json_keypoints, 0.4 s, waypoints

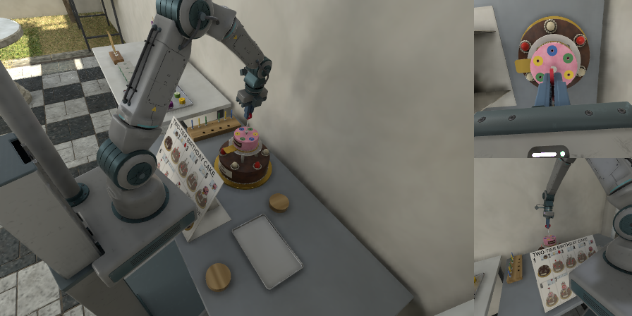R 575 32 306, 4 14 -99, 97 -25 0, 4. Base. Camera -86 -489 882, 54 46 -70, 69 -72 6
{"arm": {"points": [570.1, 15.0, 425.1, 563.3, 34.8, 306.4, 586.4, 29.0, 306.5]}, "base": [0.0, 0.0, 0.000]}

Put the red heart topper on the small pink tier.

{"arm": {"points": [570.2, 15.0, 419.7, 563.1, 34.9, 301.0, 586.7, 29.0, 301.1]}}
